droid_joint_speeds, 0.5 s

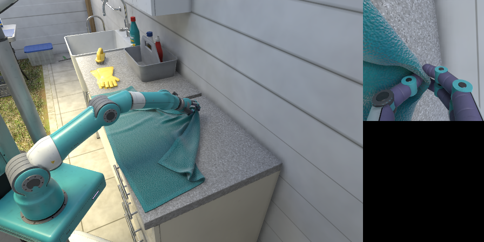R joints -60 62 49 -4 15 11, 425 623 927, 42 72 -56, 49 33 80, 0, tips 0 -6 122, 10 5 123, -10 5 124. Torso joints 490. Camera 671 -350 1578, -25 77 -58, 95 31 0

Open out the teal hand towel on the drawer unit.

[0.01, 0.17, -0.20, 0.04, -0.10, -0.01, 1.00, 0.000, 0.000, 0.000, 0.000, 0.000, 0.000, 0.000, 0.000, 0.000, 0.000]
